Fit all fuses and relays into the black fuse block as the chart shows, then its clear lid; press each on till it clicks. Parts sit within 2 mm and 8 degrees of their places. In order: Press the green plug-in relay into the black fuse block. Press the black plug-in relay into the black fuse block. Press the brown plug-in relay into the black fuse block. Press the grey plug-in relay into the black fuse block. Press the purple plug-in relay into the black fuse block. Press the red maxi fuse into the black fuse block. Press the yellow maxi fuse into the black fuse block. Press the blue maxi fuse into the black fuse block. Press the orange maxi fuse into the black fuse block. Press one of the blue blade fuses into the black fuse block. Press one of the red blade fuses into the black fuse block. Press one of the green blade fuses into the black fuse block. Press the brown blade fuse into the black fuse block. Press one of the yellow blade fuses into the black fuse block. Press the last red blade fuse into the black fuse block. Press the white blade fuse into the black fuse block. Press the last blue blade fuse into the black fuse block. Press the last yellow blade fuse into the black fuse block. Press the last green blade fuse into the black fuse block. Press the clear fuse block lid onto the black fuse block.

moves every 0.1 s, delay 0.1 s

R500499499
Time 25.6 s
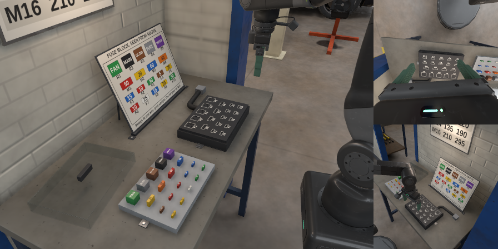C535 R560606484500600500473500404110e595514405

B505500500
B518500500
B532500500
B539500501
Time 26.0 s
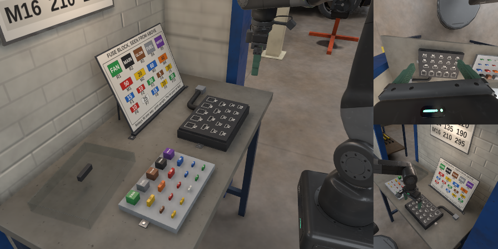C535 R554606485500600500473500404110e588514407

B534500501
B519500500
hold
hold
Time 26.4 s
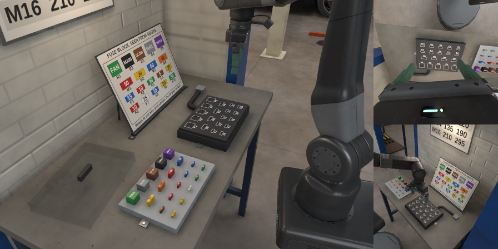C535 R543607488500600499473500404110e579514409

hold
hold
hold
hold
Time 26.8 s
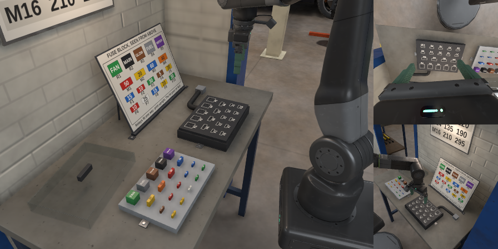C535 R544606488500600500473500404110e580514410

hold
R495501493500497500500
R488503485500494500500
R479505475500491500500
R473506468500488500500
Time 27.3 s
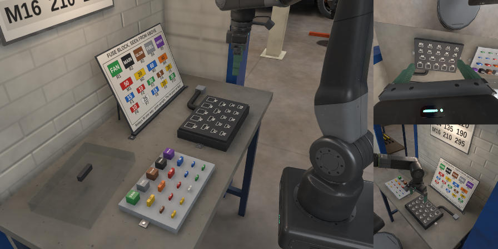C535 R540608484500600499479500402110e579514407

R468507463500485500500
R466507461500484501460
R466508460500484501460
R466509459500484500460
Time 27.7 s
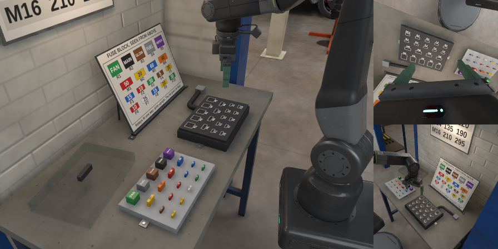C535 R524611466500600500504500400110e578513402

R465508460500484500500
R465508460499484501460
R466509460499484501468
R466509460500484500500
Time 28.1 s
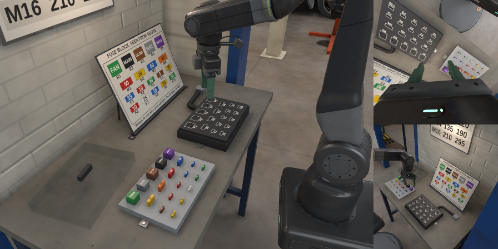C535 R511615450500600500525500403043e574513398

R465509460500483500500
R465508461499483501500
R465509461499484501500
R465510461500484501500
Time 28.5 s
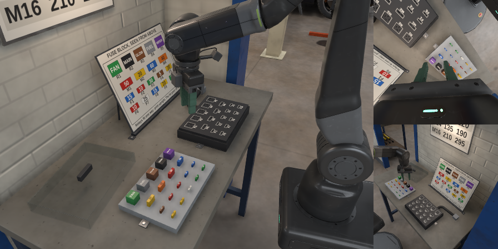C535 R496619433501600500549500413040e566515395

R466511461500484501500
R466512461499484501500
R466514462499484500500
R467515462500485500500
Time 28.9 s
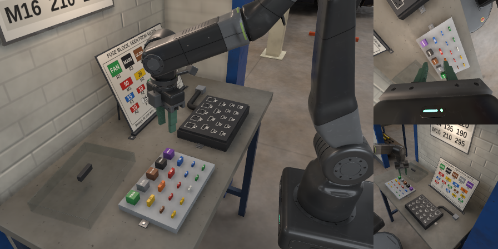C535 R479625414501600500571500429040e555519391

R468518463500485501500
R469520464499485501500
R471524467499486501500
R474527471500488501500
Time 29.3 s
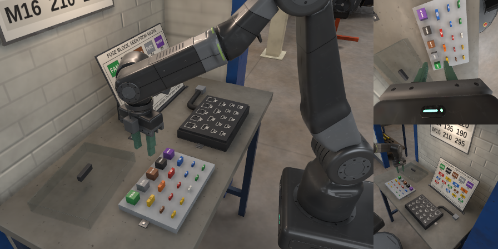C535 R466633400500600500583500445040e541525385

R481528478500491500500
R488527485500494500500
R494523492499497501500
R498517497499498501500
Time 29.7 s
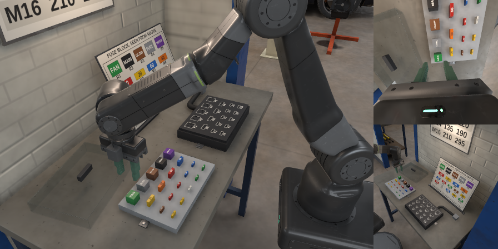C535 R459645391501600501589500455040e532531382

R500509500
R501502500
hold
hold
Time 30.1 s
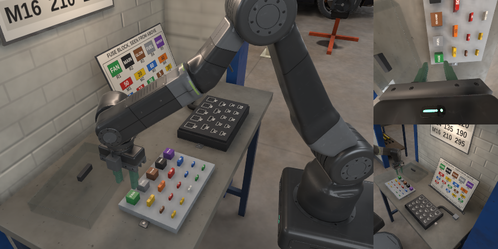C535 R458649390500600500590500456040e530532382

hold
hold
hold
R502498501
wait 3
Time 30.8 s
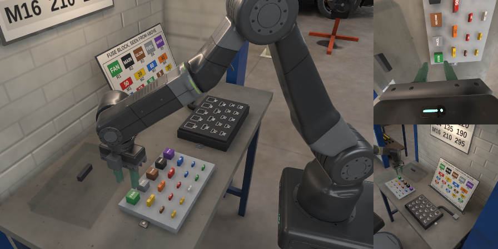C535 R458648391500600500590500456040e531532382

R505509499
R509519497
R507525497
R504525499
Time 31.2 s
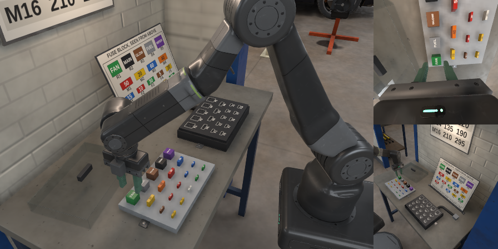C535 R461655390500600500590500456040e528534381

R502521501500501500500
R501515501
R501507500
R501501500
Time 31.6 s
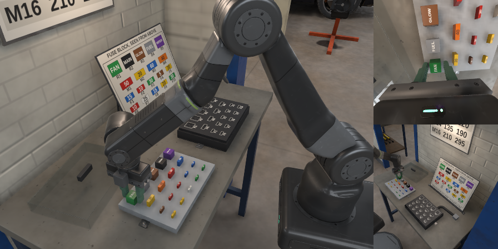C535 R461662390500600500590500455040e524537380

hold
hold
R501499501500500500460
hold
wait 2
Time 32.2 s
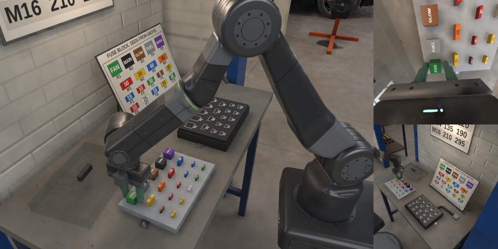C535 R461662390500600500590500456027e525537380

hold
hold
R501494500
R501484500
R503474504
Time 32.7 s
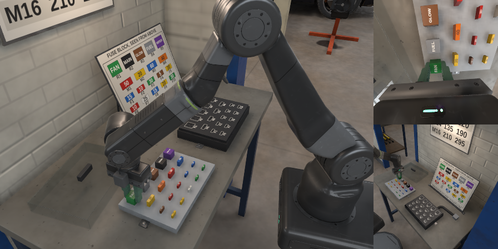C535 R461661390500600500590500456027e526536381

R507470511
R512473522
R519481536
R523488545
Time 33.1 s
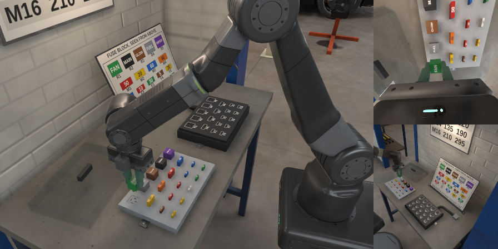C535 R464649397500600500590500456027e534529386

R524494548
R525498548
R525499548
R525499547
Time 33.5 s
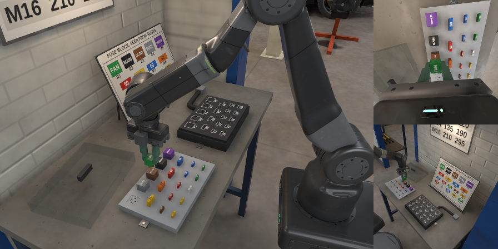C535 R475647418500600499590500456027e540526396

R525499547
R525499548
R524499548501500500500
R524500547
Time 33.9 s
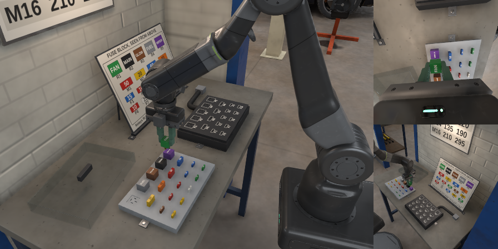C535 R485647439500600499590500456027e544525405

R525500547
R524500546
R523500544
R521502539
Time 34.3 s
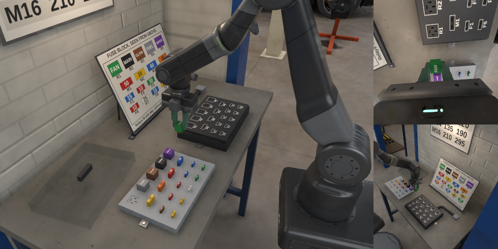C535 R495648459500600500590500456027e546526415

R517504532
R512507522
R507510512
R504509504
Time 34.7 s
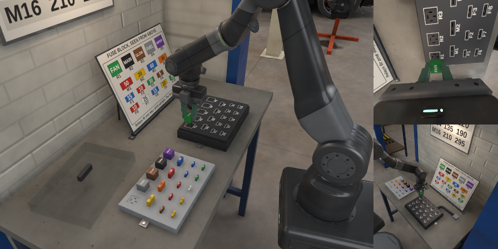C535 R501650472500600500590500456027e546529422

hold
R501500499
hold
hold
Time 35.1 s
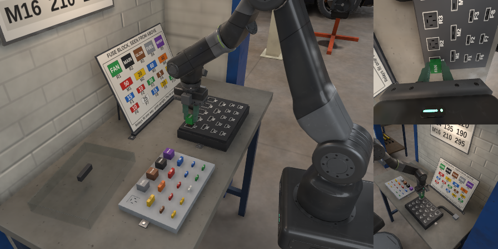C535 R502652473500600500590500456027e546529422

hold
hold
R501499498
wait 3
R500500499
R499501499
